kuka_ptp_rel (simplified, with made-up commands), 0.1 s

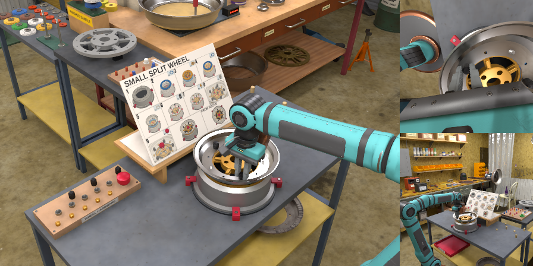R joints -24 -20 117 0 83 88, 413 162 104, 0 1 -100, 90 44 0, 17. Base. Camera -378 736 986, 70 -38 -60, -46 -89 2

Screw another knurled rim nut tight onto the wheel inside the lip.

PTP_REL {A1 0.00, A2 0.08, A3 -0.05, A4 0.00, A5 0.15, A6 1.56}
GRIP(9.1)
